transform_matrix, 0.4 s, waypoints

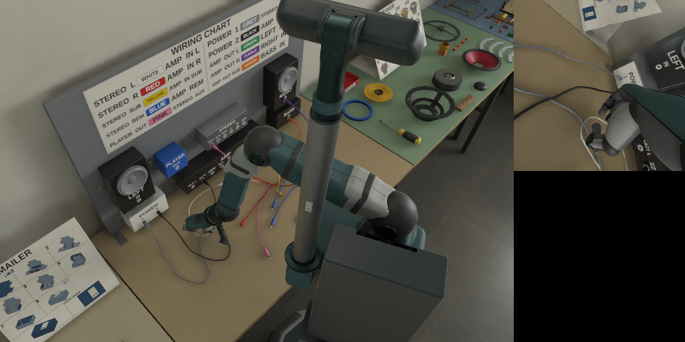R 96 567 38, 26 7 -96, -28 96 0, 10, tips 17 29 106, 18 65 108, 6 43 74. Base. Camera -579 94 1326, 60 23 -77, 36 -93 0
matrix: -0.923 -0.282 0.262 0.096 -0.272 0.959 0.073 0.567 -0.272 -0.004 -0.962 0.038; gripper: 0.010; thumb: 0.017 0.029 0.106; index: 0.018 0.065 0.108; middle: 0.006 0.043 0.074
base: 0.000 0.000 0.000

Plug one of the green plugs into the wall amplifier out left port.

matrix: -0.923 -0.290 0.253 0.081 -0.281 0.957 0.073 0.564 -0.263 -0.004 -0.965 -0.004; index: 0.017 0.064 0.108
